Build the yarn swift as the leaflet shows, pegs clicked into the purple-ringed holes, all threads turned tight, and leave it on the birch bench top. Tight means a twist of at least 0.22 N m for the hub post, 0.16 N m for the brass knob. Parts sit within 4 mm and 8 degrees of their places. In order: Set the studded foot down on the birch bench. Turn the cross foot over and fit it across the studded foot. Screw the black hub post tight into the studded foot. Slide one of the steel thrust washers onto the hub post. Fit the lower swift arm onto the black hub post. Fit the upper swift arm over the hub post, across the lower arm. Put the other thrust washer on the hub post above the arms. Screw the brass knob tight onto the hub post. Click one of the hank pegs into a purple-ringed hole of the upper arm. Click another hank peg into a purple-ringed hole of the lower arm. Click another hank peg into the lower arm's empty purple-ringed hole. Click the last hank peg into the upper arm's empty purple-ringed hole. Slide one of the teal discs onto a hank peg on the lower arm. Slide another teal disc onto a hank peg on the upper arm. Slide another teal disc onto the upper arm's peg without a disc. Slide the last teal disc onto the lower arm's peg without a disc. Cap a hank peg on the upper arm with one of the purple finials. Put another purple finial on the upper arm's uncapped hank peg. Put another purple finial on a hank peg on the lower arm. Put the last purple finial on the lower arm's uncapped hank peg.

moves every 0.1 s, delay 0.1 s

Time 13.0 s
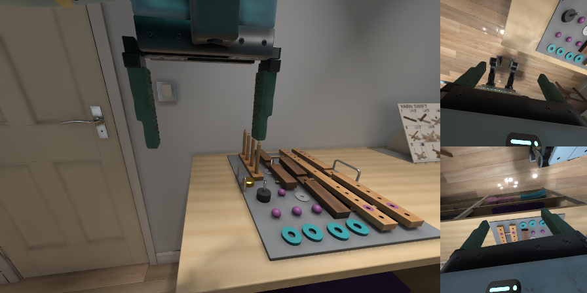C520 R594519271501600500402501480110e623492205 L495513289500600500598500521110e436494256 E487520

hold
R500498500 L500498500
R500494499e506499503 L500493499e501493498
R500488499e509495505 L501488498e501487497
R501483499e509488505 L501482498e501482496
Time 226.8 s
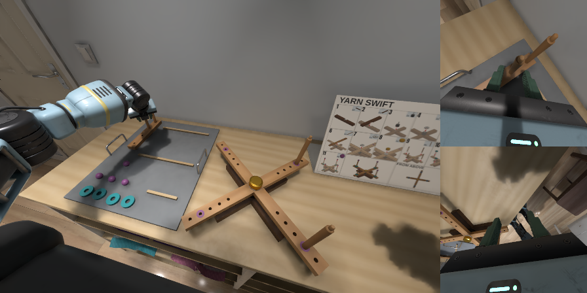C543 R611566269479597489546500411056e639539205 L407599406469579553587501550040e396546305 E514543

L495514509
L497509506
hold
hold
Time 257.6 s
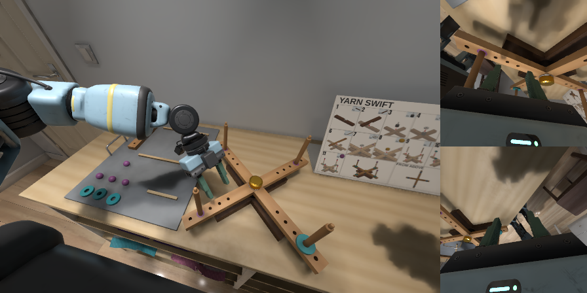C543 R611566269478597489546500411056e639539205 L495594306540583461570499571053e405528308 E514543

L446503515500486501500e450502471
L445504510500486501500
L445505506501486502500
L445506503501485502500
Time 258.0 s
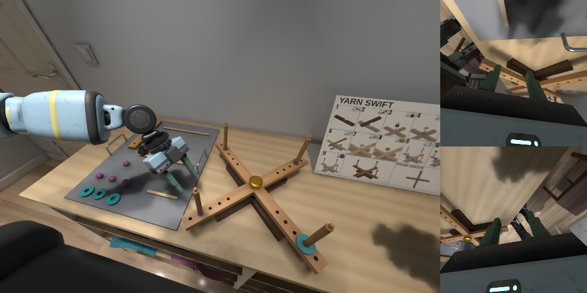C543 R611566270478597489546500411056e639539205 L469596312547584473551499586053e377531291 E514543

L445507500500486502500
L444507498500486501500
L445507497500486501500
L444507497500486502500
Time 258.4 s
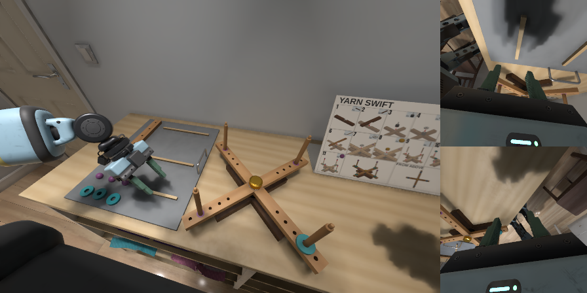C543 R611566270478597489546500411056e639539205 L448599312550585483533500594053e364537276 E514543

L444507498500486502500
L444506498500486502500
L446506498500487502500
L450506498500488501500
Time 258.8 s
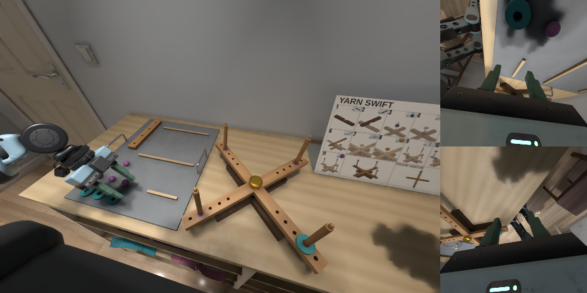C543 R611566270478597489546500411056e639539206 L421602311550586495511500599053e353548249 E514543

L463505499500491501500e496513471
L476503499500494501500
L489501500500497501500
hold
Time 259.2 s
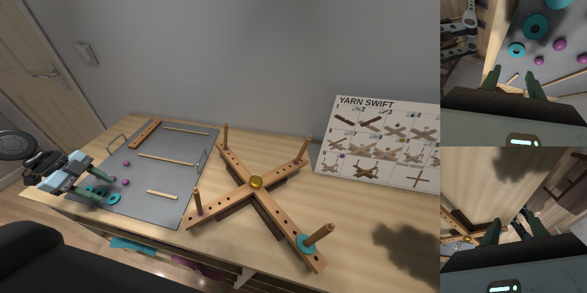C543 R611566269478597489546500411056e639539206 L409603310550587500500500600053e351552240 E514543

hold
hold
hold
L501512500
L502522500499500500500
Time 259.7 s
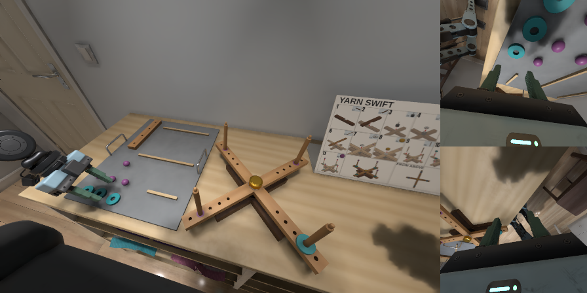C543 R611566269478597489546500411056e639539206 L409603310550587500500500600053e351551240 E514543

L501525500
L500523500
L500521500
L500518500
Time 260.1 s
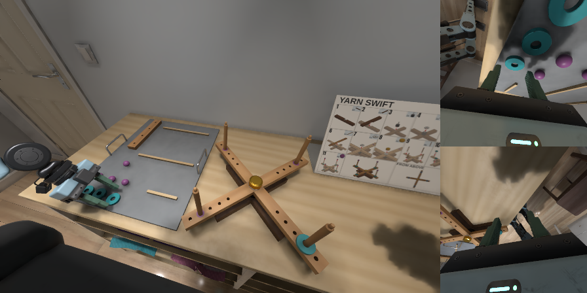C543 R611566269479597489546500411056e639539205 L409614310550587499500501600053e351550242 E514543

L500510500
L500504500
L500502500
L500502500500500500460
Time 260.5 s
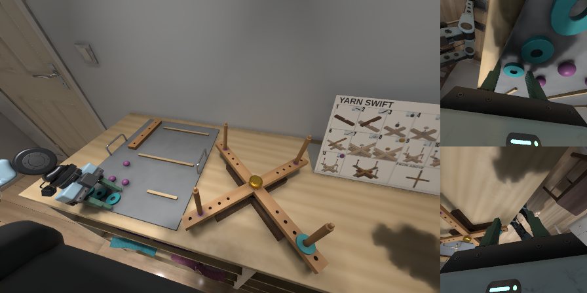C543 R611566269478597489546500411056e639539206 L409617310550587499501501600053e352550243 E514543

L500502500500500500460
L500502500500500500460
L500502500500500500490
L500502500500500500490
L500502500500500500490
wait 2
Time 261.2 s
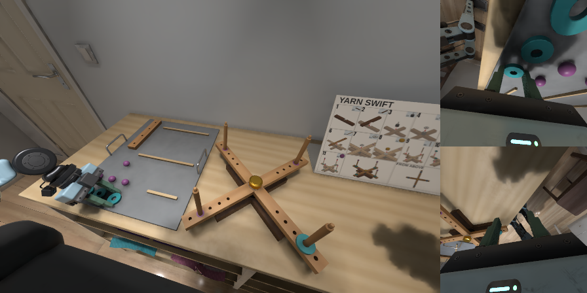C543 R611566269478597489546500411056e639539206 L409617310550586499501501600038e352550243 E514543

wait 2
L504489499500502500500
L510477498500504500500
L525470496500510500500
L539470494500516500500
